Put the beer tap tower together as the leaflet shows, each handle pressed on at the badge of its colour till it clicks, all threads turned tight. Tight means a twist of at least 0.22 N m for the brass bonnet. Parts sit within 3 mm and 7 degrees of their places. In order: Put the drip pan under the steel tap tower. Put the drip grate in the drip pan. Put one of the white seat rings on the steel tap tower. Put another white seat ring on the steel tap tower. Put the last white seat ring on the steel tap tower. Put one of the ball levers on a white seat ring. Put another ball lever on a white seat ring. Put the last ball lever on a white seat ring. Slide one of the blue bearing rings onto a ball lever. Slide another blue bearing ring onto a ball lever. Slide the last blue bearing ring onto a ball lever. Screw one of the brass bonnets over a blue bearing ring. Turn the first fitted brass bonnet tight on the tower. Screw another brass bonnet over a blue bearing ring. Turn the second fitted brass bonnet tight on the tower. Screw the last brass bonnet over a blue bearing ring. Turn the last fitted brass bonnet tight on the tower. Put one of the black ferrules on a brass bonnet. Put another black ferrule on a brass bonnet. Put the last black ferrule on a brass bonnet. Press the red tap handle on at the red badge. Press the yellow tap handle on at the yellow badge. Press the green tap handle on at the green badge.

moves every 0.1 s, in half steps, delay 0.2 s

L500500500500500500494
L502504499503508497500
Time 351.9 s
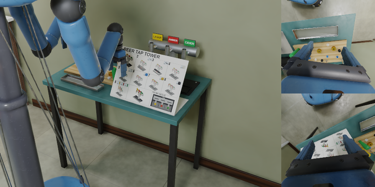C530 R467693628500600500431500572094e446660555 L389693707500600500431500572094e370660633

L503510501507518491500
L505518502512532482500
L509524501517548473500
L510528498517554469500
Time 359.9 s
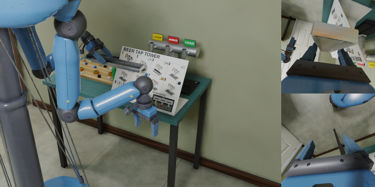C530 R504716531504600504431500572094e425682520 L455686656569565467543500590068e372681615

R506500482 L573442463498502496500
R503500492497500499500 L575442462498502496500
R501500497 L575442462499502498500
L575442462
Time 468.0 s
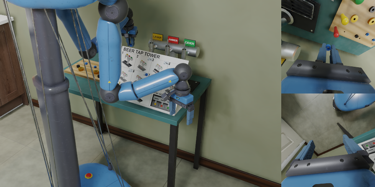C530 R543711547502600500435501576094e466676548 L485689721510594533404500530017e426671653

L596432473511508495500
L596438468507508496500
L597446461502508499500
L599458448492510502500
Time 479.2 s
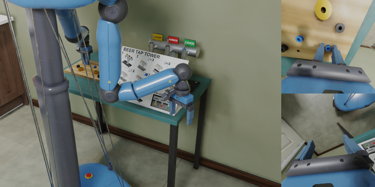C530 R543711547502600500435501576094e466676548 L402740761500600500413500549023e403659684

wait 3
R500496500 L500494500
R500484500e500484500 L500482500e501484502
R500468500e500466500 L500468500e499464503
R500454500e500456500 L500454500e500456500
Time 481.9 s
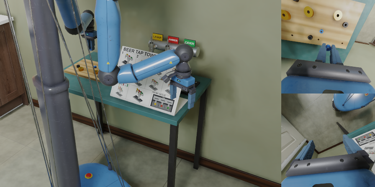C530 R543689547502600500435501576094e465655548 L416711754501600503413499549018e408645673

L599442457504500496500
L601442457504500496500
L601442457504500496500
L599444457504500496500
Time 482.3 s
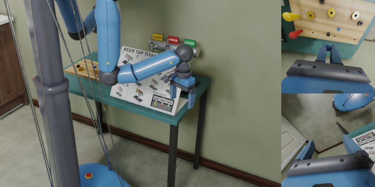C530 R543690547502600500435501576094e465655548 L438698745504600508413500550018e413648664

L592446461505502497500
L582450464505502497500
L566462472504500496500
L547472479
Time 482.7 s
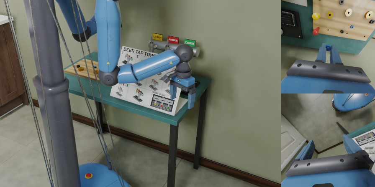C530 R543690547502600500435501576094e465655548 L457687737506599512413500550018e419649660

L533480486501500497500
L526484489
L534478488
L550468480
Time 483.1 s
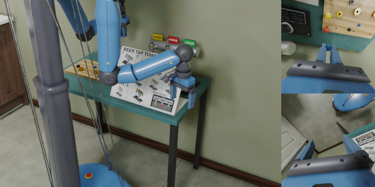C530 R543690547502600500435501576094e465655548 L471679730509599515414500550018e423648660

L569458473
L584452463500502500500
L597456452
L601464443498500501500
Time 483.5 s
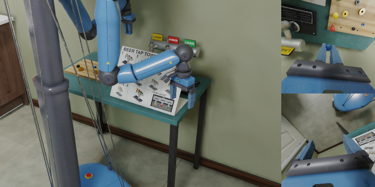C530 R542689547502600500435501576094e465655548 L482672726509598515414500550018e429646661

L600476437494500501500
L600484431492500502500
L598492427490498503500
L597498425489498505500
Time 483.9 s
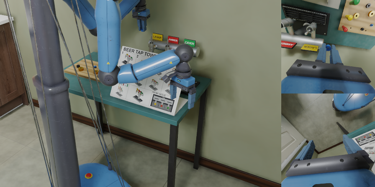C530 R543690547502600500435501576094e465655548 L501665716508599514414500551018e442641661

L588502430487500506500
L576502438490500507500
L561504452491498504500
L548504463493498504500
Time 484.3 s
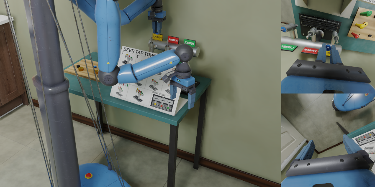C530 R543689547502600500435501576094e465655548 L522664700504600507413500550018e456633659

L532506475
L521506483497500499500
L509504491
L503502496
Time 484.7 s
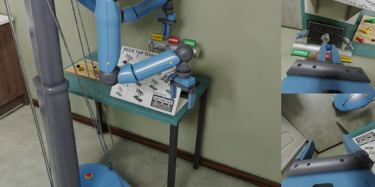C530 R543690547502600500435501576094e465655548 L535665690500600501413499549018e465626658

L502502499
hold
hold
L498506501
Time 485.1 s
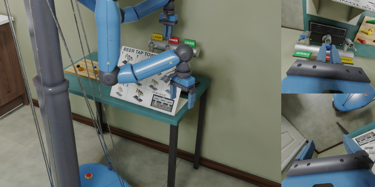C530 R543689547502600500435501576094e465655548 L537666688500600500413500549018e465625657

L498514501501500502500
L498516501
L500514500
L499510498
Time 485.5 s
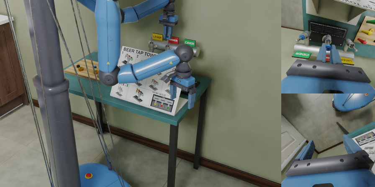C530 R543690547502600500435501576094e465655548 L537667688500600500413500549018e465625657

hold
hold
hold
L501514502504500496500
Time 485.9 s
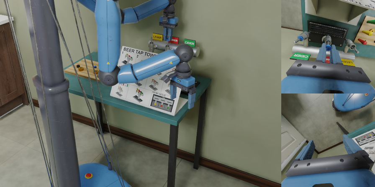C530 R543689547502600500435501576094e465655548 L537670688500600500413499549018e465626657

L501528502512500492500
L498534501514500493500
L500530500514500493500
L501520502
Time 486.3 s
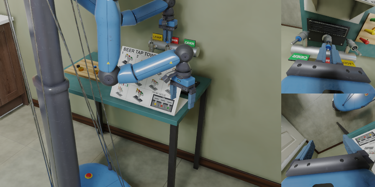C530 R543690547502600500435501576094e465655548 L537674689503600506413500549018e463628656

L500512500
L500506500
L500506500
hold
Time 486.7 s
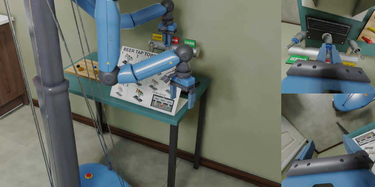C530 R543689547502600500435501576094e465655548 L537678689505599511413500549018e460631653

L499502498
L496502497495500503500
L496502496489500505500
L499502498487500506500
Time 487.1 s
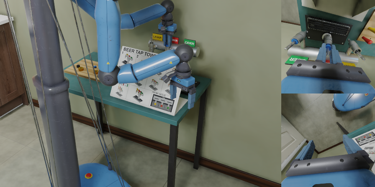C530 R543689547502600500435501576094e465655548 L537679688505599510413500549018e460632653

L500500500488500508500
L501500502491500504500
L500498500495500503500
hold
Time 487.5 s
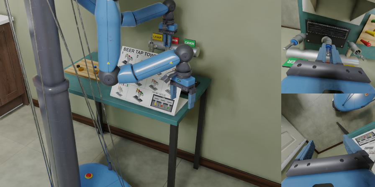C530 R543690547502600500435501576094e465655548 L537679688501600502413499549018e463628656

L500498500
hold
hold
L500500500500500500510
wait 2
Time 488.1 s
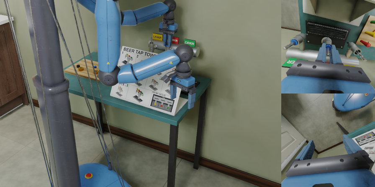C530 R543689547502600500435501576094e465655548 L537679688499600500413500549018e464627657

hold
hold
hold
hold
hold
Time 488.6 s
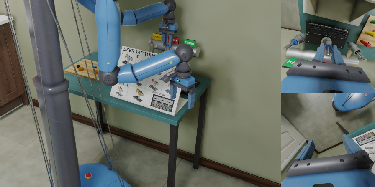C530 R543689547502600500435501576094e465655548 L537679688499600500413500549028e464627657

L495484494500502500500
L489470487
L483470479500504500500
L474478475500506500500
L461490484
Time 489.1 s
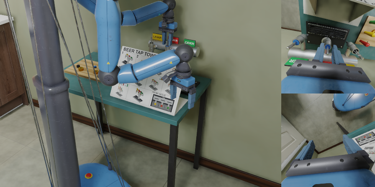C530 R543690547502600500435501576094e465655548 L536676687500600500413500550028e463628656

L444504499502504499500
L424516518504504498500
L409526532504504498500
L401532543
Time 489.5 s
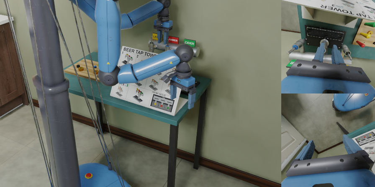C530 R543690547502600500435501576094e466655548 L529673684500600500415500552028e456635653

L396536547504502498500
L395536550
L396538551504502498500
L399538552504500498500
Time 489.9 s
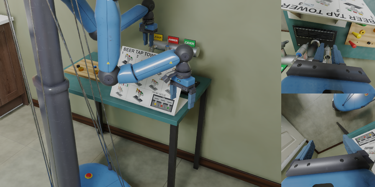C530 R543689547502600500435501576094e466655548 L506680692502600503416500555028e439645652

L397540553504500498500
L399540557
L401542558503500501500
L404544559503498501500
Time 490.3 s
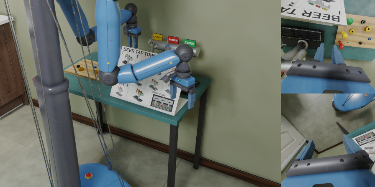C530 R543689547502600500435501576094e466655548 L483689704504600505417501555028e424651649

L405544560
L406546562501496502500
L409550565499494503500
L412552566496496502500
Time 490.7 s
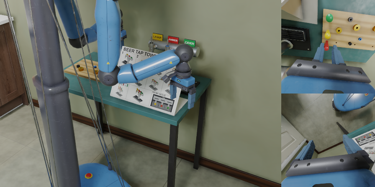C530 R543689547502600500435501576094e466655548 L462698717505600506416500555028e415653648

L414554565496496502500
L413558563497496504500
L416560560497496504500
L424556553497496504500
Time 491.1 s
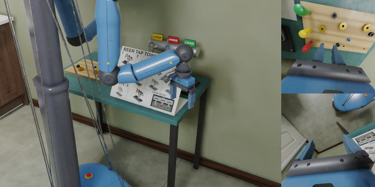C530 R543689547502600500435501576094e466655548 L442710731503600504415501552028e412652654

L434552546497498504500
L449546536497498504500
L464538527
L479528517499500503500
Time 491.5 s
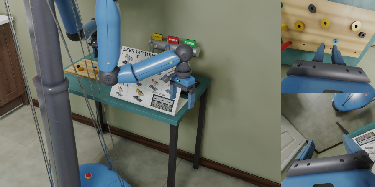C530 R543689547502600500435501576094e465655548 L425722742501600501413500550028e410649665

L488520508
L496510502
L500504500
hold
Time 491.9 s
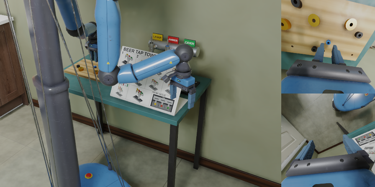C530 R543689547502600500435501576094e465655548 L420729746500600500413500550028e409646671

L501500502
hold
hold
hold
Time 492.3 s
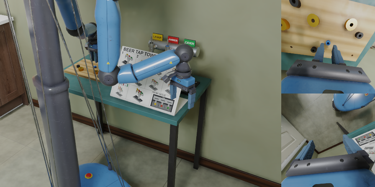C530 R543689547502600500435501576094e465655548 L419730746500600500413500550028e409645672

L500510500
L500522500
L500532500
L500536500
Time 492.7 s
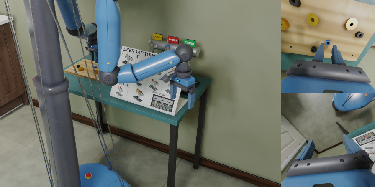C530 R543689547502600500435501576094e465655548 L419731747500600500413500550028e409645672

L499532503
L500526500500498500472
L500512500
hold
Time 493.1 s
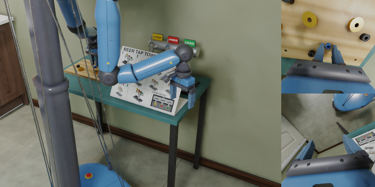C530 R543689547502600500435501576094e465655548 L419738747499600500413500550028e410642677

hold
hold
L500500500
hold
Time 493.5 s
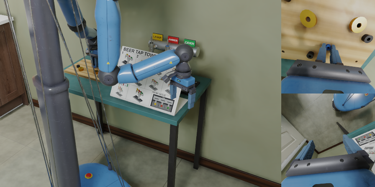C530 R543689547502600500435501576094e465655548 L419740747500600500413500549018e410642678

hold
L505484497502500499500
L513468494
L523460488503502496500
L530454485504502496500
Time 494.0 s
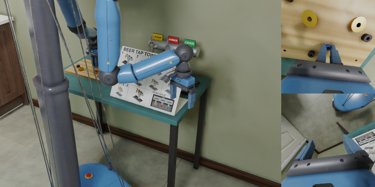C530 R543689547502600500435501576094e465655548 L420738747500600501413500549017e410643677

L541446480505500497500
L554440478507500496500
L566430472508500494500
L577420466510500493500
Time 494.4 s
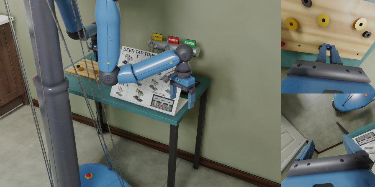C530 R543689547502600500435501576094e465655548 L428727743502600505413499549017e410648666

L582414464510502493500
L584414463510502493500
L583416465512500492500
L582420466512500492500
